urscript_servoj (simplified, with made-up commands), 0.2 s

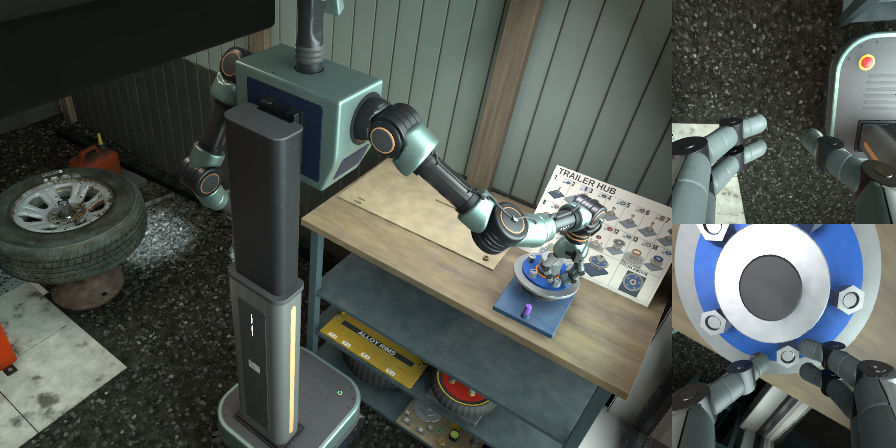R joints 5 59 68 60 -84 33, 402 -637 988, 0 1 -100, 61 -79 -1, 25, tips 0 -21 145, 12 20 147, -12 21 147. L joints -32 8 73 0 -41 90, 104 329 660, -2 12 -99, -8 -99 -12, 30, tips 0 24 145, 12 -23 147, -12 -23 147. Torso joints 886. Base. Camera -906 -781 2028, 64 45 -62, 61 -79 6
right: servoj([0.0862, 1.0310, 1.1885, 1.0429, -1.4611, 0.5838])
right: rq_move(205)
right: set_thumb([0.000, -0.021, 0.145])
right: set_index([0.012, 0.020, 0.147])
right: set_middle([-0.012, 0.021, 0.147])
left: servoj([-0.5632, 0.1437, 1.2657, 0.0016, -0.7232, 1.5625])
left: rq_move(195)
left: set_thumb([0.000, 0.024, 0.145])
left: set_index([0.012, -0.023, 0.147])
left: set_middle([-0.012, -0.023, 0.147])
set_torso([0.886])
set_base([0.000, 0.000, 0.0000])

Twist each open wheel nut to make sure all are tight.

right: servoj([0.0975, 1.0036, 1.1623, 1.0150, -1.4488, 0.5675])
right: rq_move(204)
right: set_thumb([0.000, -0.021, 0.146])
left: set_thumb([0.000, 0.024, 0.146])
set_base([0.000, 0.000, 0.0001])
